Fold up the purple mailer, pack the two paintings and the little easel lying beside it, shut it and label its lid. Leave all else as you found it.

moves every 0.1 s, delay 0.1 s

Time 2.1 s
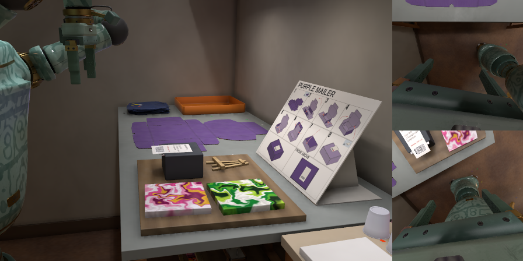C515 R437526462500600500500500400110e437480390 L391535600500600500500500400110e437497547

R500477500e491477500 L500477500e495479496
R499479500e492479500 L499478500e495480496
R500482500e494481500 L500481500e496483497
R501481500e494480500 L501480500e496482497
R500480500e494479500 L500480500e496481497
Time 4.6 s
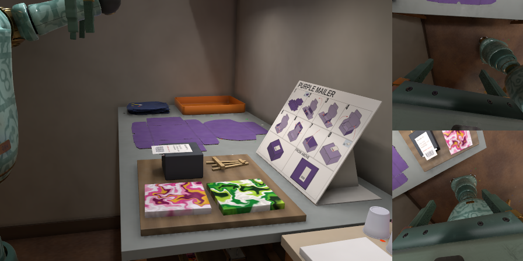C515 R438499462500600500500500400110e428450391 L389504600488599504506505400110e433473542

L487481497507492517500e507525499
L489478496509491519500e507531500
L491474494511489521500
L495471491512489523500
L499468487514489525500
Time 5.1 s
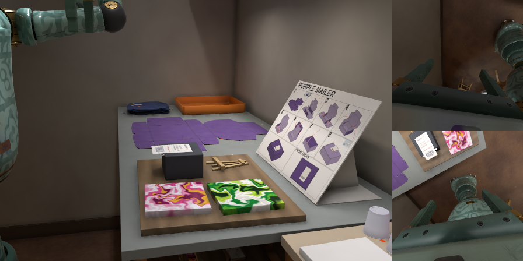C515 R438499462500600500500500400110e428449391 L383492598452587515518526405110e436487541

L505465484517488526500e502542497
L512465480520489527500e499546498
L520466476522490529500e496547496
L528469470524491530500e491550496
L534473463525493530500e486552498
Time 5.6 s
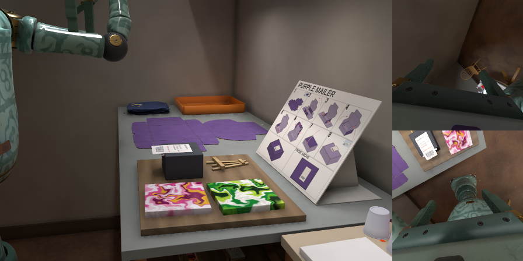C515 R438499462500600500500500400110e428450391 L390474587414543526512567426110e437510538

L538479455524494532500e481552502
L538485445518494533500e474549509
L530493440508492530500e469539519
L517500445498489523500e470525525
L507505455491488516500e474514527
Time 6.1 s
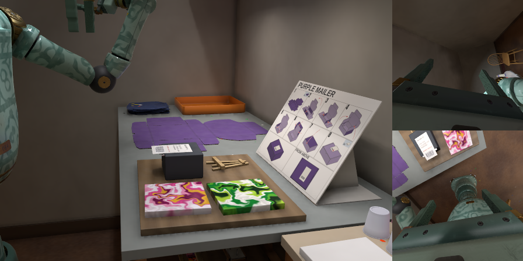C515 R438499462500600500500500400110e428450391 L409466560404481521472582449110e425536541

L501508462488487512500e477506527
L499510466487486509500e479501527
L498511468486486507500e481497526
L497513468486486505500e483494524
L495516466487485503500e485491522
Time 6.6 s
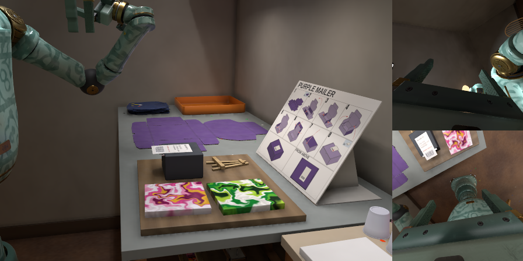C515 R438499462500600500500500400110e428450391 L410471540407464506471561426110e413540555

L493519462488483499500e488488521
L492523457490481494500e493484519
L491529451491480487500e498480516
L491539444493479478500e504475513
L494551442495480468500e509471510
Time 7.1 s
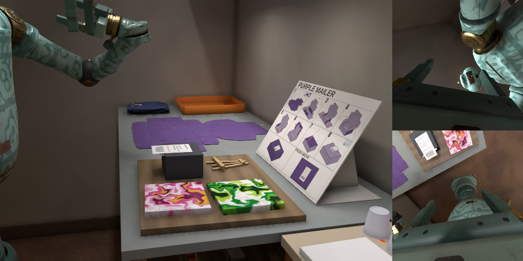C515 R438499462500600500500500400110e428450391 L406485516406472482503546411110e407534565

L502561449496483459500e512467508
L512565461497488454500e511467507
L522564474498493452500e510466506
L530560487499499452500e507467506
L537554499500505453500e505469505
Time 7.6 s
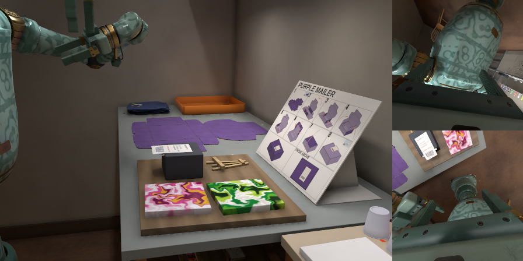C515 R438499462500600500500500400110e428450391 L412518494417540461548517414110e413518569

L542546508502509456500e503472504
L544537514504512460500e501473505
L544529519505514463500e499475505
L543521522506515467500e498478504
L540513522507514472500e497481504
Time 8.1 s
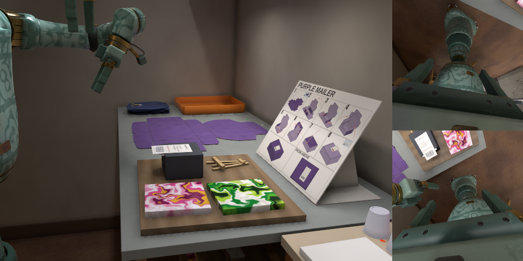C515 R438499462500600500500500400110e428450391 L434540500460589478531490406110e415504571

L536507521508514476500e497483504
L531503520508513479500e498485501
L526500517507511483500e497488502
L521498514506509487500
L515498511505507490500
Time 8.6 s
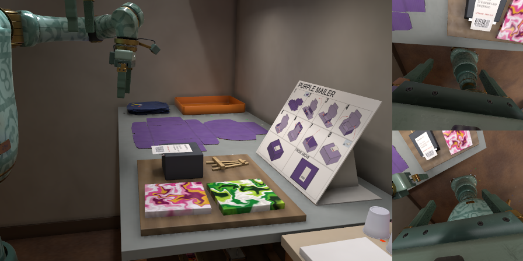C515 R438499462500600500500500400110e428449391 L450544510492600496506496400110e413496572

L510498506503505493500
L504498503502502497500
hold
L500499500
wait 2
B500501500
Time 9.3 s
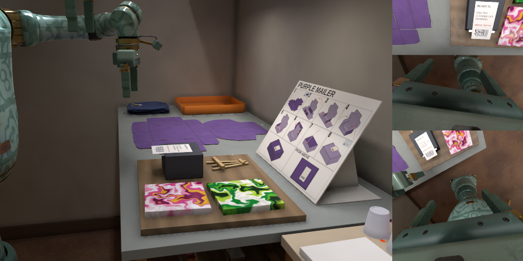C515 R438499462500600500500500400110e428450391 L454544513500600500500500400110e413494572

B501505501
B502510502
B503516503
B504521504
B505526506
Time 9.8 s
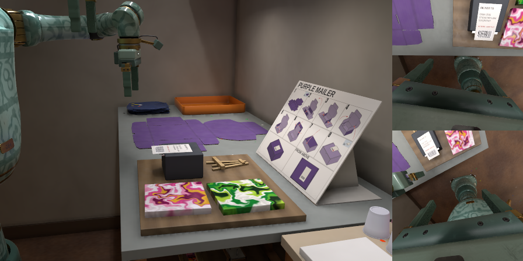C515 R438499466500600500501500400110e429450395 L454544517500600500501500400110e413494577

B506531507
B506536507
L500500501 B507541508
B508544509
B509548510
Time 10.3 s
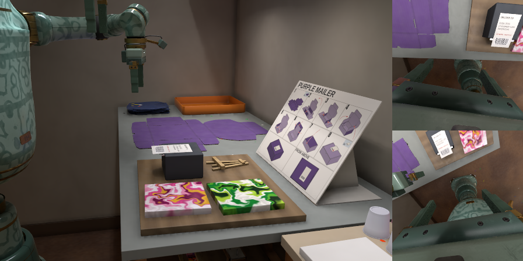C515 R441499484500600500503500400110e433450415 L456544535500600500503500400110e413494597

B509551510
B509554511
B510557512
B510559512
B510560512
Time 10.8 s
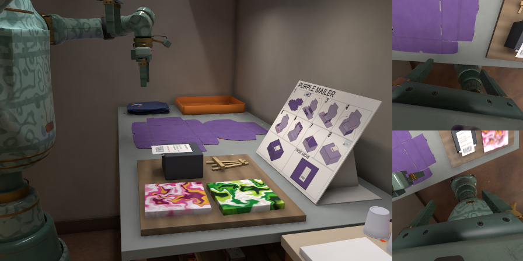C515 R444499519500600500507500400110e439450447 L457544571500600500507500400110e411494627

B511561512
B511561512
B511561512
B511561513
B510560512
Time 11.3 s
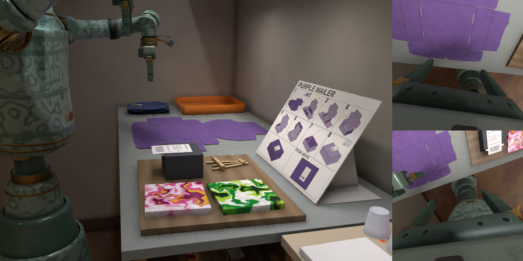C515 R446499557500600500512500401110e445450485 L457544609500600500512500401110e408494664

B510558512
B510556512
B510554511
B509551510
B508547509
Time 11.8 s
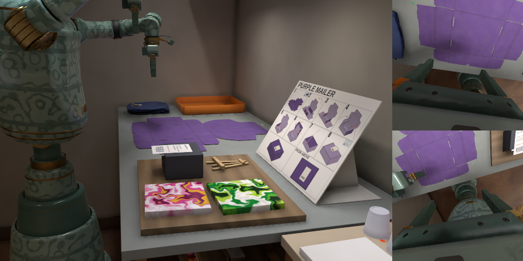C515 R447499593500600500517500401110e448450521 L454544645500600500517500401110e404494698

B508544509
B507540508
B506535507
B506530506
B505525505
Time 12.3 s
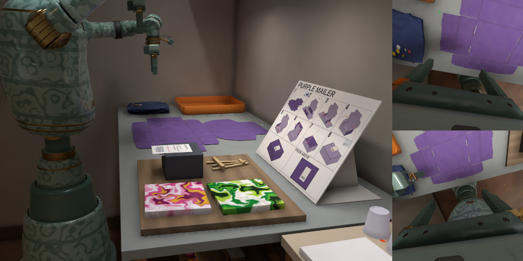C515 R446499619500600500520500402110e450450547 L452544672500600500520500402110e400494722

B504520504
B503515503
B501510502
hold
hold
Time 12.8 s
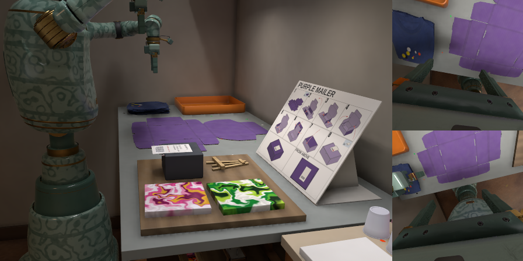C515 R445499630500600500521500402110e450450558 L451544684500600500521500402110e398494733

hold
hold
hold
hold
hold
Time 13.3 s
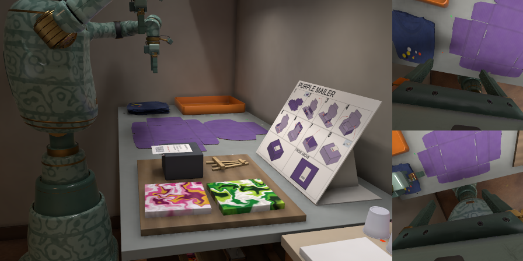C515 R445499630500600500521500402110e450450558 L450544684500600500521500402110e397494733

hold
hold
hold
R499512493 L505507492500500501500
R499526485500500500497 L511516483
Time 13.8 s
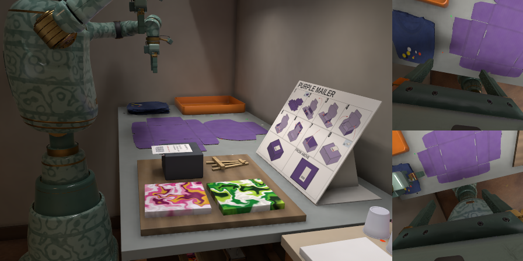C515 R445499630500600500521500402110e450450558 L451544683500600500521500402110e398494733

R501541476 L519525473500500502500
R501552470500500500495 L524532466499500503500
R500557468 L526536463499500503500
R499556469500500501494 L526536462499500503500
R498556470 L526535462499500502500
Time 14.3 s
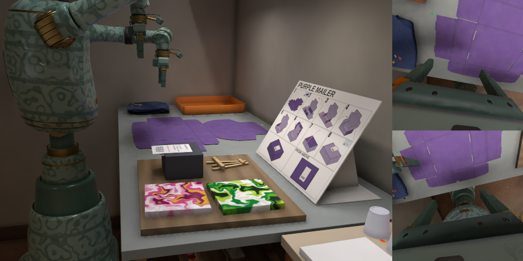C515 R445523617500600500521500402102e459461547 L461559669494600499521500402110e414501722

R497557474500499500494 L527536462499500502500
R495559485500498500500 L527537462499499503500
R493561497500497500489 L526536463499499503500
R491562505500496500500 L526536463499500502500e520524451
R489562509500496499489 L527536463499500502500e517524446
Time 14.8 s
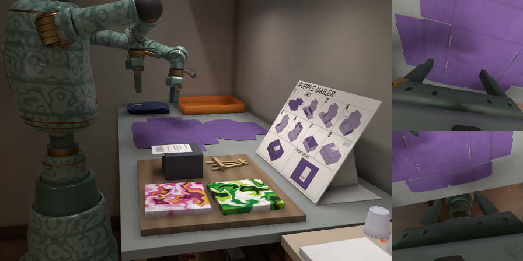C515 R443559608499600500524500403079e465480542 L477580646487599497522500403110e431512700

R484560510500497499500 L526537464499500502500e513521441
R479558511501497500492 L523537468
R473555512 L516531478500500500500
R470551511 L508525489
R476541509 L503517496
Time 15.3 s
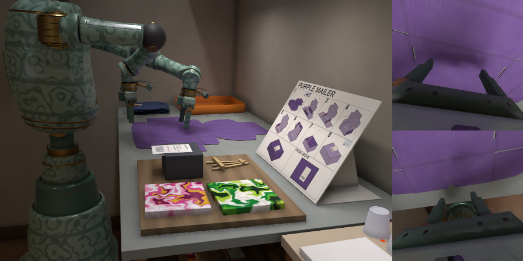C515 R432591613499600500529500404060e466502556 L488599630482598496523500403110e437523668

R486531506 L501511499
R495520503 L501509500
R499513500 L500508500
R500509500 L500505501
R500508501
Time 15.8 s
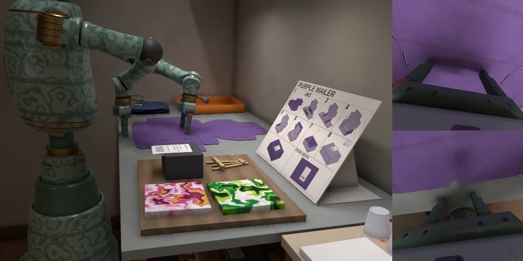C515 R426605615500600500529500404060e463514563 L488604629483599495522499403109e436526662

R501507500e498508499
Re499508498
hold
hold
R507504501 L500507501
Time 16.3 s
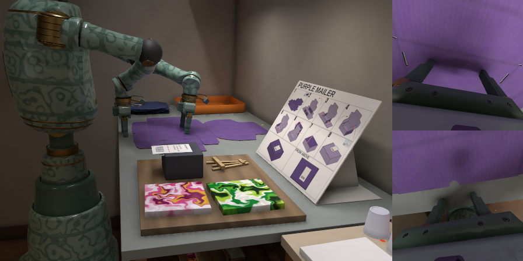C515 R426605615500600500529500404060e463515563 L488604629484599495522499403109e436526662

R514502501 L500509501
R519502502 L499509500
R517502502 L497509500
R512501502
R506502501500500500500
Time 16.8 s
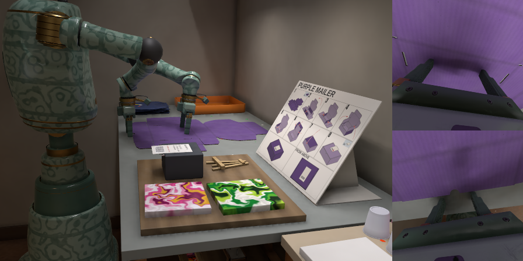C515 R431605616499600500528500404060e463514562 L488604629484599496522499403109e436526663

R505500501497500498500
R505499501495501497500
R506500501496504498500
R507501502498507499500
R505501502499509499500
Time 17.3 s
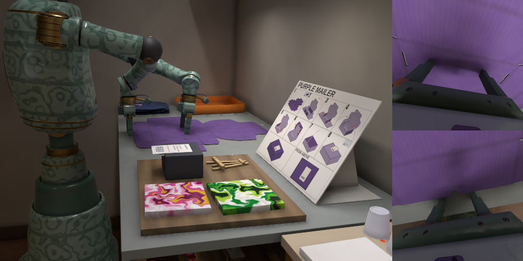C515 R432604616500600495525495403059e463513564 L488604629485599496522499403109e436526663

R503501501500509499500
R504499501500506499500
R505495501
R505492501
R506490501
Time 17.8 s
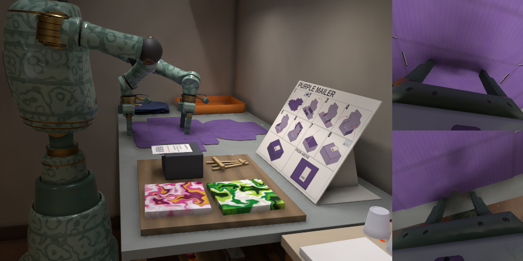C515 R431603616500600494516494401060e463514564 L488604629485599496522499403109e436526663

R507488501
R507488501
R507492501
hold
hold
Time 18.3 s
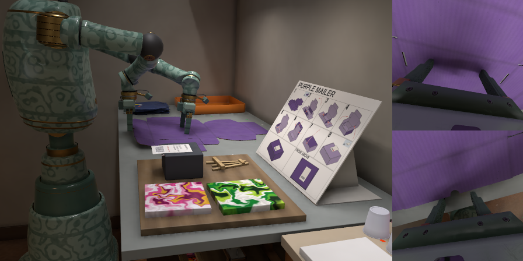C515 R432599616499600494516494402060e464510564 L488604629485599496522499403109e436526663

hold
R507494501501501498500
R510489502502499498500
R515484503504498499500
R521482504505497498500
R528483505504498496500
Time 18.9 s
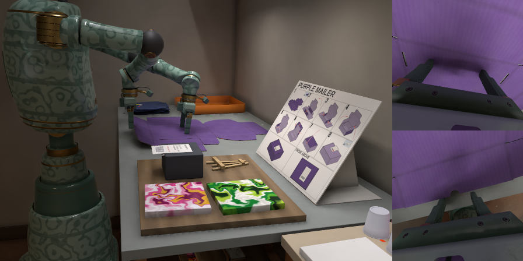C515 R433596616500600495519496402060e465507562 L488604629485599496522499403109e436526663

R535486507503499493500
R541495508503500488500e501492498
R543506509504501483500
R538512508505501482500
R533514507504500483500
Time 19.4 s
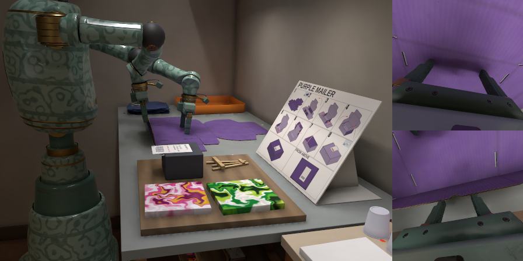C515 R450590620515599503522500402060e466502559 L488604629485599496522499403109e436526663

R525514505503500488500
R517512503501500494500
R509507502500500497500
hold
R503502500500500500500
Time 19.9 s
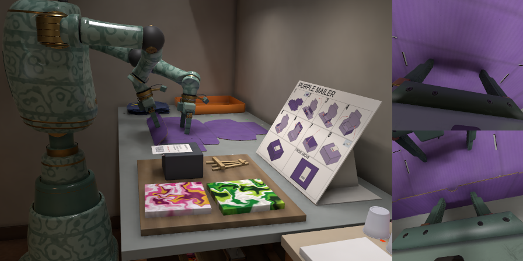C515 R461596622533594507521500402060e465504562 L488604629485599496522499403109e436526663

R503502500
hold
hold
hold
hold
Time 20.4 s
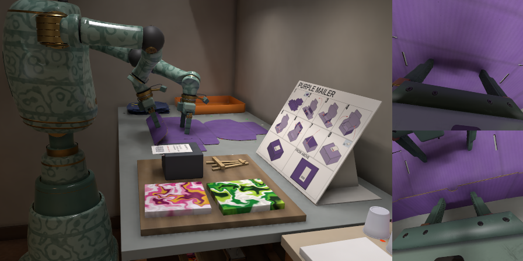C515 R461596622533594507522500402060e465504562 L488604629485599496522499403109e436526663

hold
hold
hold
hold
R502500499
R498495490500500503500 L498509500
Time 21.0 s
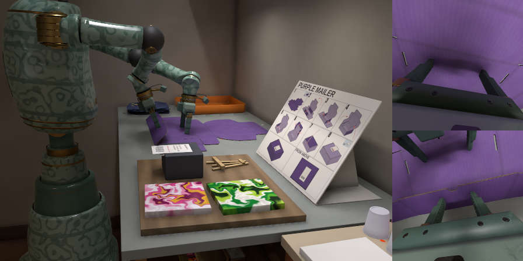C515 R461596622533594507522500402060e465504562 L488604629485599496522499403109e436526663

R494490478499500506491 L500509501
R486487463498500509500
R502501502500500500475 L501501499500500500500
hold
R504504512500500498500
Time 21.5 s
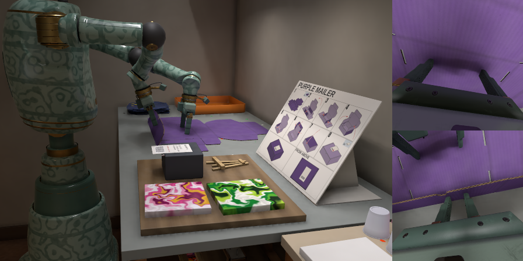C515 R460594618530595508522501402030e466501556 L489604628484599495522499402110e436526662

hold
hold
hold
hold
L499505501
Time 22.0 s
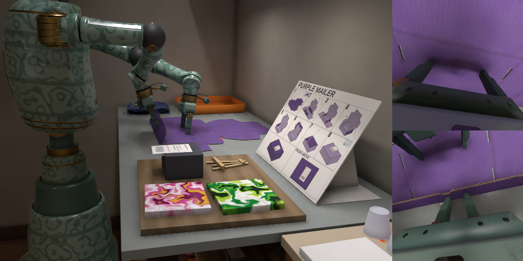C515 R460594619530595508522501402030e466502558 L489604629484599495522499403110e436526662

R501500500 L498508501
R506501503500500499500 L498509501
R513503506500499498504
R515506507500499497500
R513507507
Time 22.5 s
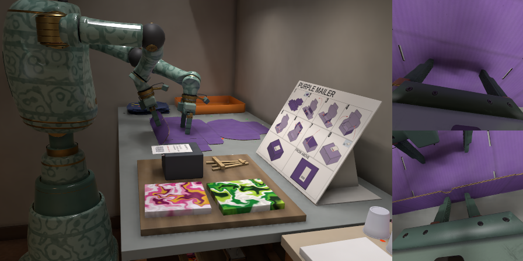C515 R462594620531595507522500403033e466502559 L489604629485599496522499403110e436526662

R508505505
R504502503
hold
hold
hold
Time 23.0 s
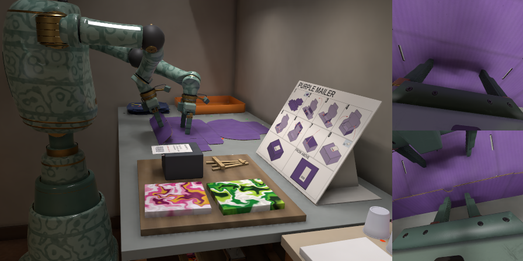C515 R465596621533594507522500403034e465504560 L489604629485599496522499403110e436526662

R503500501
R499496494500500502500
R493491484499500505500
R484488472498500507500
R477487462498500509496 L497509501
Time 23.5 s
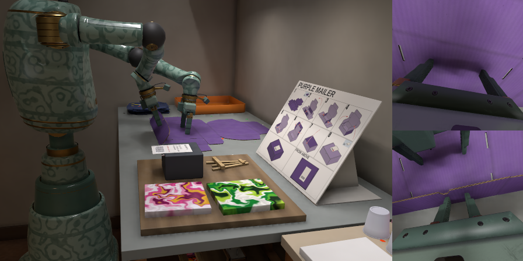C515 R463593617528596507523500403034e466502557 L489604629485599495522499403110e436526662

R471492458497500511500 L495509500
R468498457497500511485 L491509499
R471503455497500510500 L484509498
R507499510500500498500 L500500500500500500500
hold
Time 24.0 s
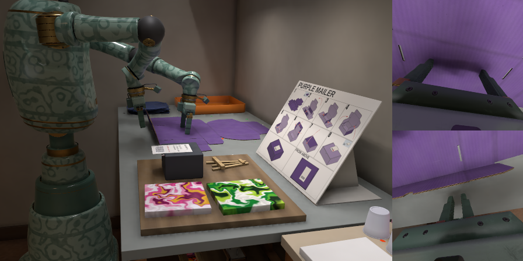C515 R449591596513599503523500403018e467497539 L489604629486599496523499403110e436526663

R507498515500500498500
hold
R499500498
R498501498 L500501500
R493501492499500502500 L500504501
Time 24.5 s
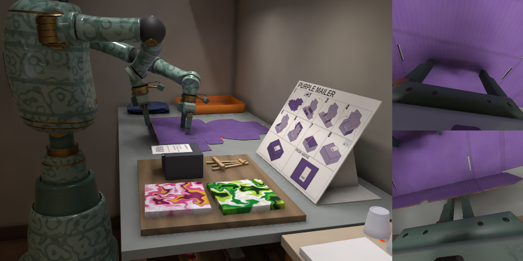C515 R454590603518598505523500403018e467497545 L489604628486599496522499403110e436526663

R487502481499500505496 L499506501
R483505467499500508500 L497507500
R482508458498500509492 L493507499
R487510454498500508500 L489507498
R492511455498500507493 L484507497
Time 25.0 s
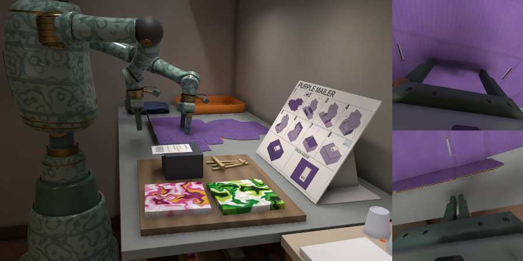C515 R446593587506600502523501403007e467498533 L488604628487599496523499403110e436526665

R496510463499500505500e489507462 L482507497
R499507475499500503500e489511469 L484507498
R500504487 L490507499
L495507500
hold
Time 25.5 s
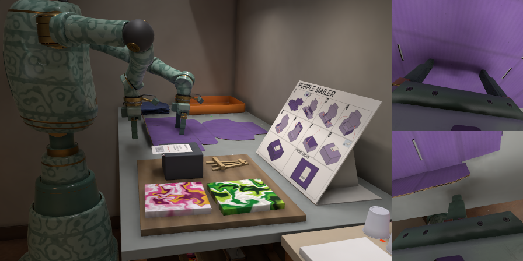C515 R445597573500600501523501403000e462501515 L483604627487599496523499403110e435527671

hold
hold
hold
R510501501 L498507499
R521501501 L499508499
R532498501e497501494 L500508499
